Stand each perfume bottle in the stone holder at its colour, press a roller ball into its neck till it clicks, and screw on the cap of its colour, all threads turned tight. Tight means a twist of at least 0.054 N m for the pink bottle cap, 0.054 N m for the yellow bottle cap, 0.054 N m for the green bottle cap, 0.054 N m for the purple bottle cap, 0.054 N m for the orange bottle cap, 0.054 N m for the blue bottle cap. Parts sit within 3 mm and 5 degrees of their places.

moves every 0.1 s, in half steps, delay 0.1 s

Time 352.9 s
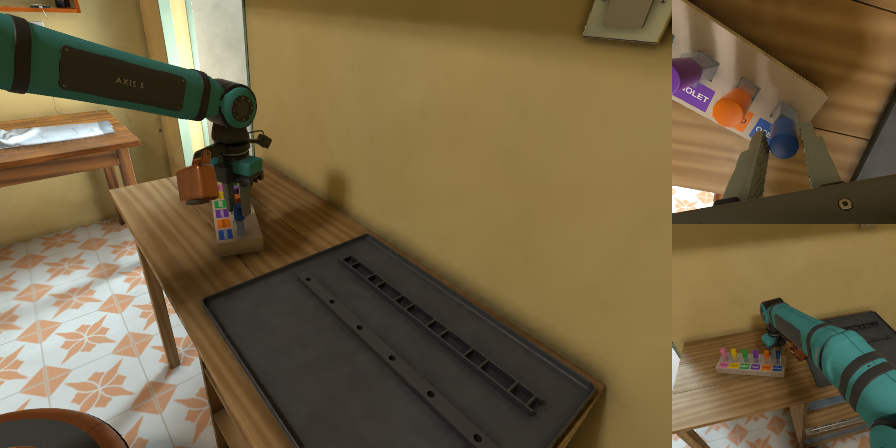C531 R448602433500600500592500462030

R499498498500358500500
R499498498500356500500
R499498498500354500500
R499498498500354500500
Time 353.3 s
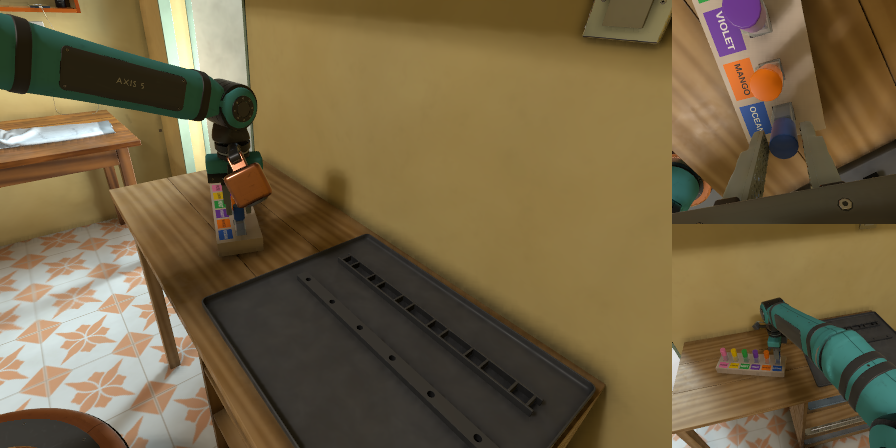C531 R448602433500600500593500537030

R499498498500354500500
R499498498502354499500
R499498498502354499500
R499498498502354499500
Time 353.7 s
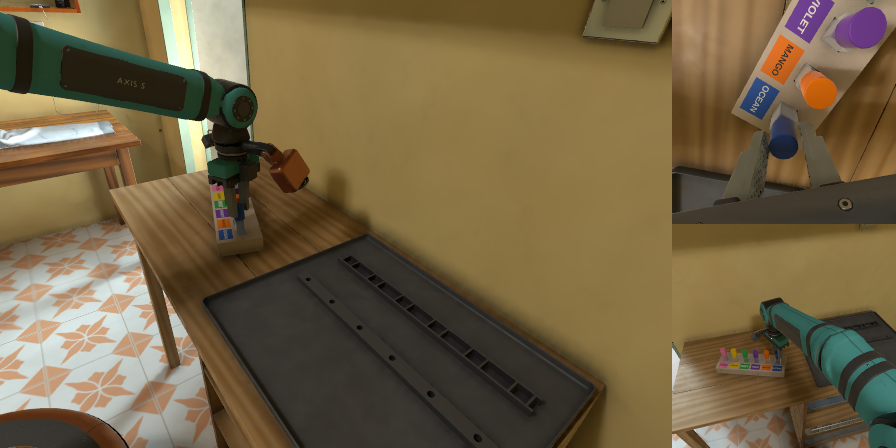C531 R448602433500600500537500593030

R499498498500354500500
R499498498500354500500
R500496497500354500500
R500496497501354502500
